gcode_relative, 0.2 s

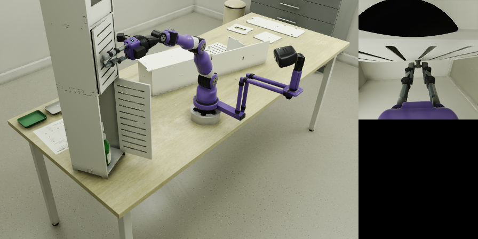R 540 5 497, 99 -10 -12, -12 -7 -99, 17. Camera 1178 879 1043, -61 -54 -59, -68 74 2

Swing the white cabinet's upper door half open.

G91 G1 X-18.0 Y16.3 Z0.1 A-2.9 B1.1 C3.2 S14.0
